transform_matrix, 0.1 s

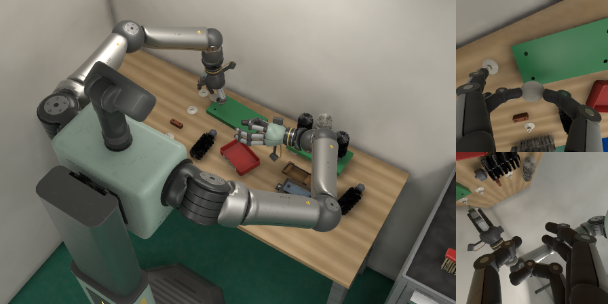R 498 -77 216, -22 97 -9, -90 -17 39, 34, tips 0 -27 145, 23 31 146, 0 25 147, -23 -22 97. L 649 142 82, 1 0 -100, -40 -92 -1, 30, tips 0 26 130, 23 -78 145, 0 -22 131, -23 -78 145. Base. Camera -481 -709 1696, 48 34 -81, 55 -83 -3
right matrix: -0.364 -0.904 -0.224 0.498 -0.165 -0.174 0.971 -0.077 -0.917 0.390 -0.086 0.216; gripper: 0.034; thumb: 0.000 -0.027 0.145; index: 0.023 0.031 0.146; middle: 0.000 0.025 0.147; ring: -0.023 -0.022 0.097
left matrix: 0.915 -0.403 0.009 0.649 -0.403 -0.915 0.002 0.142 0.008 -0.006 -1.000 0.082; gripper: 0.030; thumb: 0.000 0.026 0.130; index: 0.023 -0.078 0.145; middle: 0.000 -0.022 0.131; ring: -0.023 -0.078 0.145
base: 0.000 0.000 0.000

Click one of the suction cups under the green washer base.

right matrix: -0.363 -0.905 -0.223 0.498 -0.166 -0.173 0.971 -0.076 -0.917 0.389 -0.087 0.216; gripper: 0.033; ring: -0.023 -0.022 0.098
left matrix: 0.914 -0.406 0.012 0.650 -0.406 -0.914 0.004 0.145 0.009 -0.009 -1.000 0.075; gripper: 0.015; thumb: 0.000 0.011 0.122; middle: 0.000 -0.002 0.120
